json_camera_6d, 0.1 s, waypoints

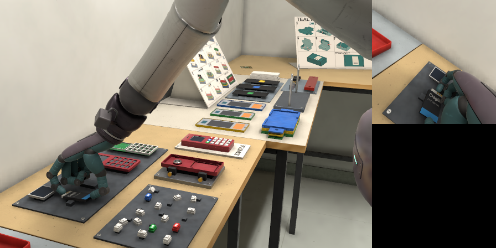R -211 143 777, -6 99 12, -98 -8 21, 34, tips 15 13 110, 15 81 112, 6 43 74, -10 40 66, -22 39 59. Base. Camera 385, 1 -95 -31
{"arm": {"position": [-0.211, 0.143, 0.777], "rotation": [-0.215, 0.106, -0.971, -0.975, -0.080, 0.207], "gripper": 0.034, "thumb": [0.015, 0.013, 0.110], "index": [0.015, 0.081, 0.112], "middle": [0.006, 0.043, 0.074], "ring": [-0.010, 0.040, 0.066], "little": [-0.022, 0.039, 0.059]}, "base": [0.000, 0.000, 0.000]}

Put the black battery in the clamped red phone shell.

{"arm": {"position": [-0.211, 0.143, 0.777], "rotation": [-0.211, 0.101, -0.972, -0.976, -0.082, 0.203], "gripper": 0.034, "thumb": [0.015, 0.013, 0.110], "index": [0.015, 0.081, 0.112], "middle": [0.006, 0.043, 0.074], "ring": [-0.010, 0.040, 0.065], "little": [-0.021, 0.039, 0.059]}, "base": [0.000, 0.000, 0.000]}
